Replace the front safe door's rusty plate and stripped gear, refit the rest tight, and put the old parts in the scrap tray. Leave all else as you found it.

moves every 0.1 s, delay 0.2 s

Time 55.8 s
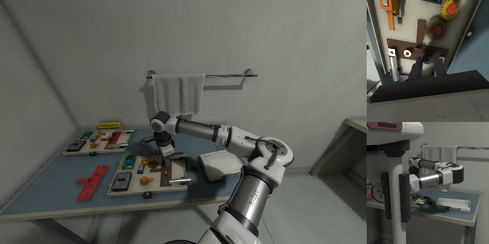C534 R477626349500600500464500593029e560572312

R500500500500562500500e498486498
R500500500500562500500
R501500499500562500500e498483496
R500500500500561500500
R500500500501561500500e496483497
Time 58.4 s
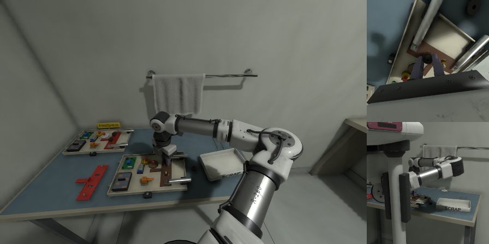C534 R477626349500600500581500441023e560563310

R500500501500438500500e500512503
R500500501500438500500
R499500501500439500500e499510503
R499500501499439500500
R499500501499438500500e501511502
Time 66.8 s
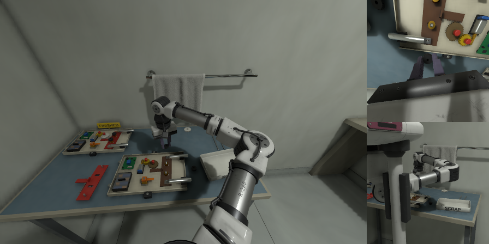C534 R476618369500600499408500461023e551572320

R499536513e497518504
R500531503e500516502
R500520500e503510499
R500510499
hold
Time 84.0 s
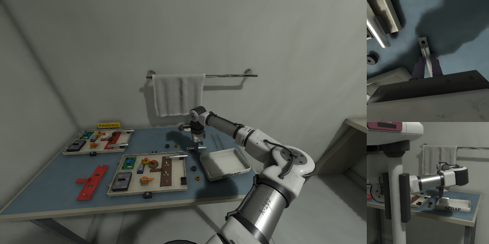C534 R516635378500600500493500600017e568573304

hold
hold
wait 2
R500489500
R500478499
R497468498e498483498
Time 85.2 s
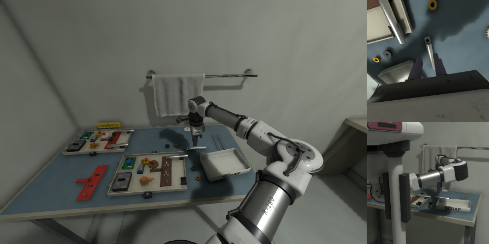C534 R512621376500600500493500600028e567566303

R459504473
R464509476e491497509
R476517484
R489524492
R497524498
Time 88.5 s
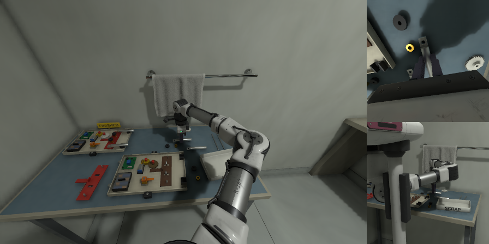C534 R495633392500600500493500600017e551573320

hold
hold
R500501500500500500511
hold
R500500500
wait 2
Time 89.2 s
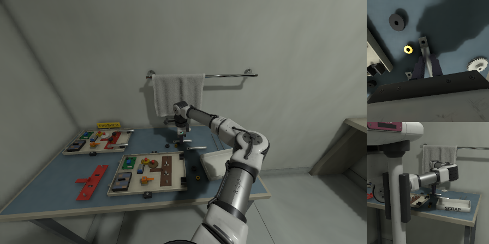C534 R496635393500600500493500600017e551573320

hold
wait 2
R500488500
R499475499
R496465496e499482497
R492463489e499479496
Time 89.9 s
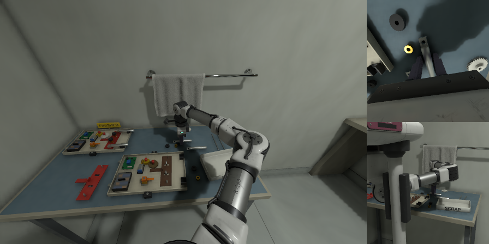C534 R495633392500600500493500600028e551572320

R482470477e502482494
R473480466500500500497e503486494
R468491460e503490495
R466497457e501493497
R465500456e498493499
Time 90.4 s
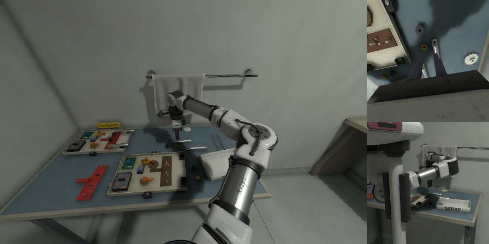C534 R488617384500600500493500600028e551564318

R465501456e496494501
R465502457e493494503
R467506459e491496505
R473514465e491502507
R480522474e494507507
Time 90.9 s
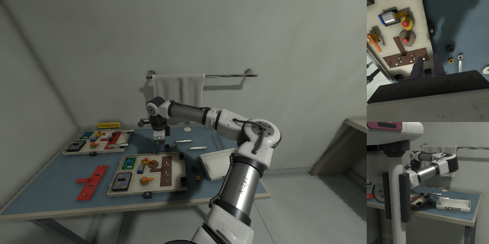C534 R470617361500600501493499600025e550560317

R489524486e496509506
R496520496e498508504
R499511500
R500504500
hold
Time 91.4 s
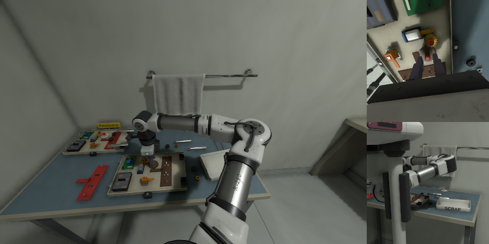C534 R461627350500600500493500600025e547562320

R501500500500500500475
hold
hold
hold
hold
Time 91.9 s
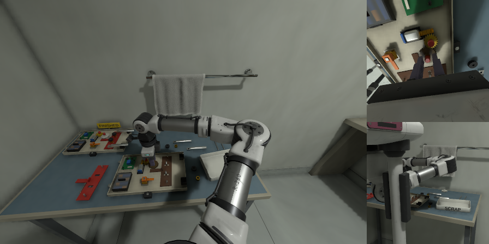C534 R461628350500600500493500600016e547563320

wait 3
R500496501
R500492501
R500489501
R500484502
R500486507
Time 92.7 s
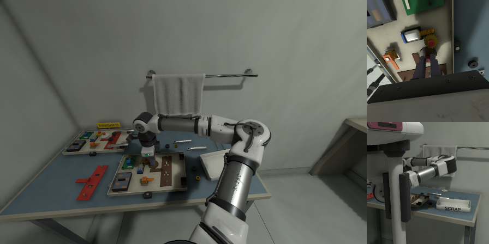C534 R461626349500600499493501600013e547563320

R500486515
R501488530e490497505
R501493544e486501509
R502498552e482504512
R502502552e481507513
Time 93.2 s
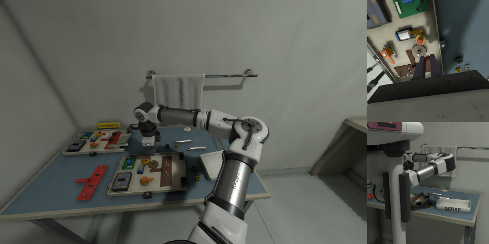C534 R462619359500600500493500600013e545560321

R502511547e482511513
R501521539e484515512
R500531523e492518508
R500535509e499518504
R500528501e501513502
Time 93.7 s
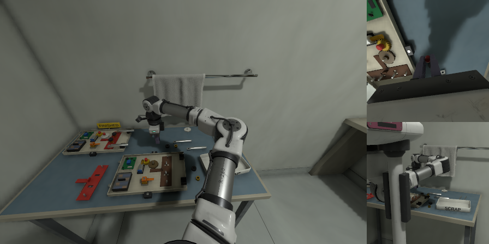C534 R462625382500600500493501600013e536565328

R500518500
R500508500
hold
hold
hold
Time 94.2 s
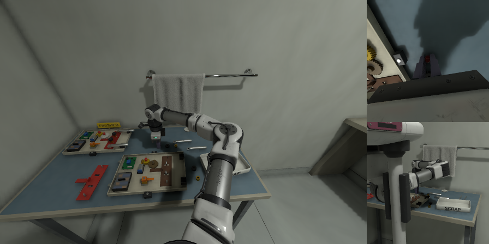C534 R462635383500600500493500600013e535571329

hold
R500501500500500500512
R500500500
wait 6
R500489500
R500478499
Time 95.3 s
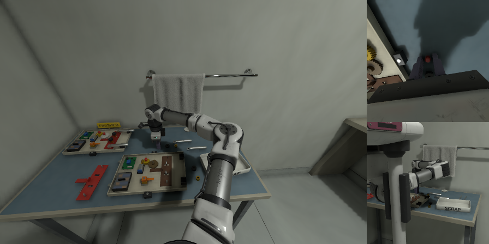C534 R462635383500600500493500600025e535571329

R500468496e501483496
R500465491e503480494
R499472476e509481491
R499483461499500500503e515487489
R499493452e519491487
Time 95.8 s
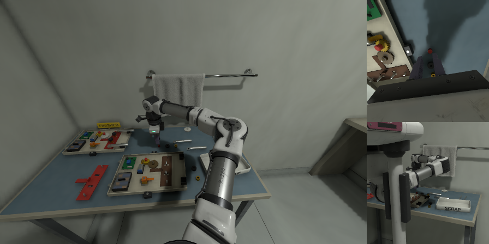C534 R462621380500600501493499600025e536565328

R498499449e519493487
R498504450e516496489
R498508455e513498491
R499517469
R500524485
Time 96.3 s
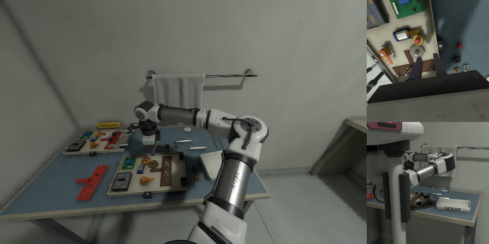C534 R461620356500600500493500600028e545560321

R500524495
R499518499
R499510500
hold
hold
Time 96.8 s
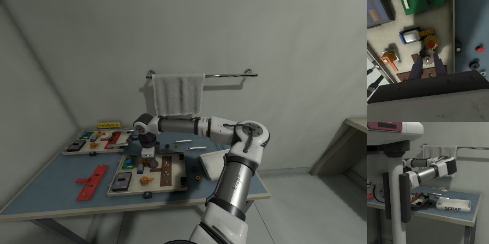C534 R461629350500600500493500600028e547564321

R500499500500500500472
hold
hold
hold
hold
hold
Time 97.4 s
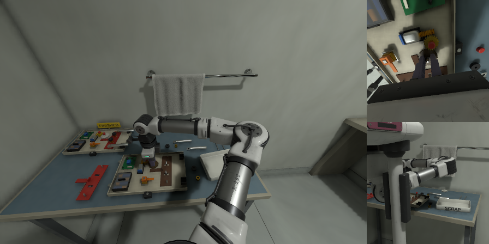C534 R461630350500600499493501600015e547564321

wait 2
R500489500
R501478500e500487496
R505472500e503483493
R511473500
R527481502
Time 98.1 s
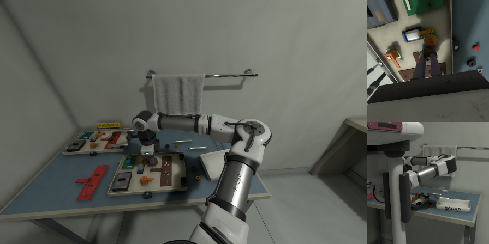C534 R461624350500600499493500600014e547562320

R543489502e531499474
R553495502e536502468
R555498502e536505466
R555500503e533505465
R555501503
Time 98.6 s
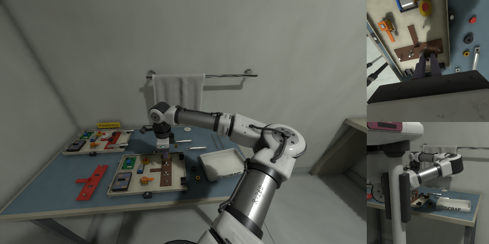C534 R480617350500600500493500600014e559559310

R555501503
R555500503e523506466
R555500503e520504466
R554500502e518507468
R551503502e515509472
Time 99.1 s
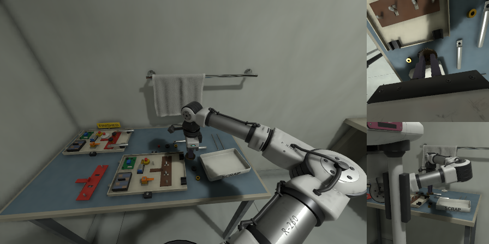C534 R507617352499600500493500600014e574563291

R546506502e512507475
R533511502
R520513502
R508510501
hold
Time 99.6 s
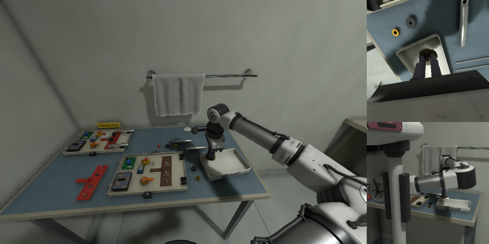C534 R531619353500600500493500600014e581567277

hold
hold
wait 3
R500508501
R499516501
R499520501
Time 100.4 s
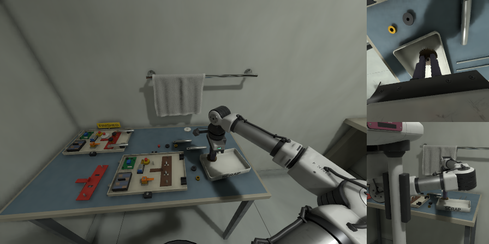C534 R533622353500600500493500600014e582569277

R499519501e502507499
R500516500
R500512500
R500506500
hold
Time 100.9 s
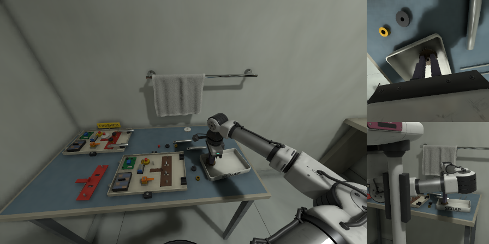C534 R533630354500600500493500600014e582573277

R500502500
hold
R500502500500500500514
R500501500
R500500500
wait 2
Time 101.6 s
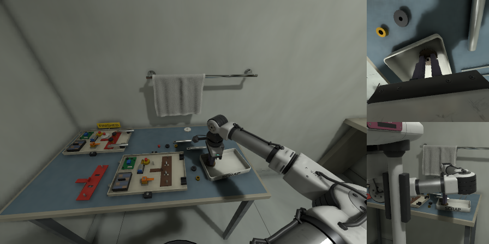C534 R533632354500600500493500600022e582574277

hold
hold
R500488500
R499476500500501500500
R493467498500502500500e497483501
R485466497500506500490e495480504
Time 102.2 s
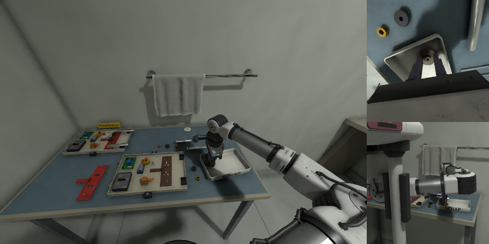C534 R533630353500600500493500600028e582573277

R470474495500522500500e491476510
R457485492500538500500e488477516
R449493490500543500500e485477520
R447497490500541500500e483479523
R446500490500541500500e481485527
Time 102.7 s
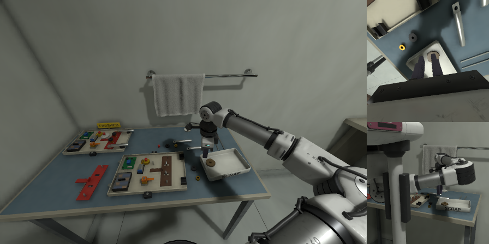C534 R522616351500600500523500597018e579562281

R446501490500541500500e481495531
R446501490500541500500e478494532
R447502490500540500500e477501535
R449507490501541500500e475500533
R455514491501540501500e475506531
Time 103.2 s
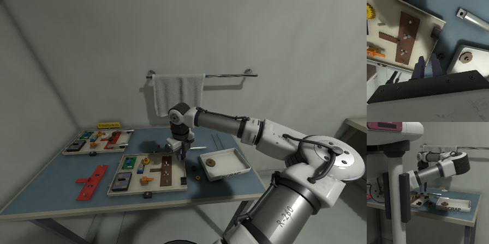C534 R493615346500600500583500556018e568555296

R470524494500526501500e484518525
R484531497500510501500e493523517
R495529499
R499521500500500500482
R500511500
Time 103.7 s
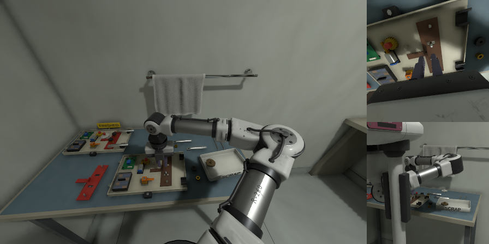C534 R474625342500600500600500507018e559561310

hold
hold
hold
hold
hold
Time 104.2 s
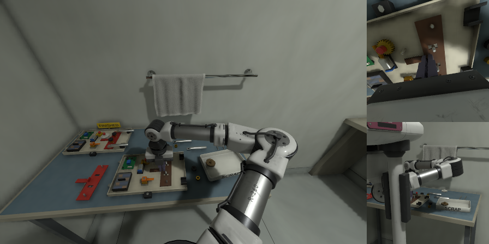C534 R473631342500600500600500507004e559564312

hold
R500488501
R501477501500501500500
R505471501501503500500
R513472501501506500500
R530479502500516500500e518487475
R546488503500526500500e526489464
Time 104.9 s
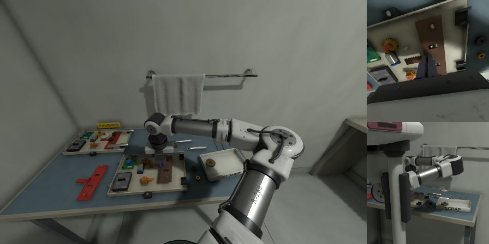C534 R475622342500600500600500505004e559561310

R554495503500532500500e529493458
R556499503500532500500e526497458
R556500504500532499500e523497459
R556499504500531499500e519497461
R556499503500531499500e516497462
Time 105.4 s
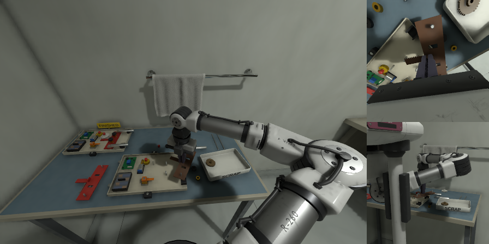C534 R500618344499600500590501457004e572557292

R556499503500531500500e513498464
R556499504500531500500e510497467
R556500504500531500500e507497471
R554502504500530499500e506500476
R549504503500527499500e504500481
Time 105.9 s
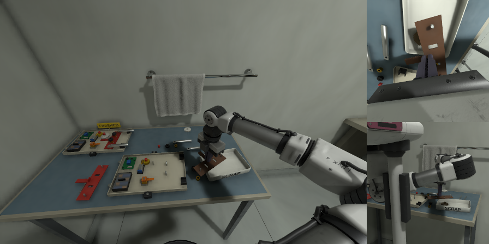C534 R530618346499600500552500415004e580556272

R536509502500517500500e503503488
R522511501
R510508501
hold
hold
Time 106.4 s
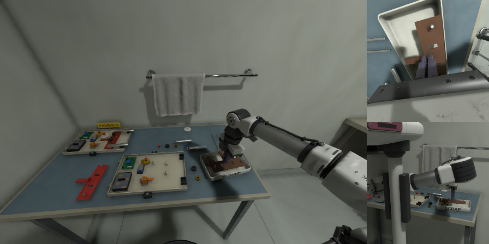C534 R549621347499600500522500403004e582557263

hold
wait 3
R501507500500499500500
R502515501
R501519501499499500500
R500518500
